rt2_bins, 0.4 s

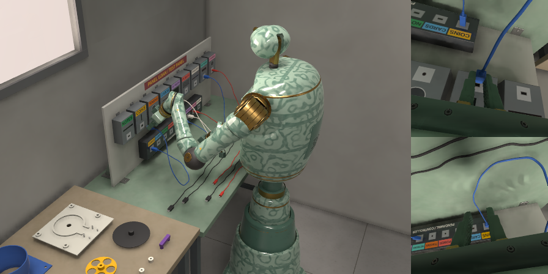R 368 53 126, 65 -1 -76, 2 100 -1, 26. L 568 113 257, 65 -1 -76, 2 100 0, 15. Base. Camera -438 1663 1290, 36 -78 -51, -90 -43 0

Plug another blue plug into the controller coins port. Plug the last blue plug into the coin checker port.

0 128 128 128 128 128 128 195 130 128 128 128 129 127 255 128 128 128
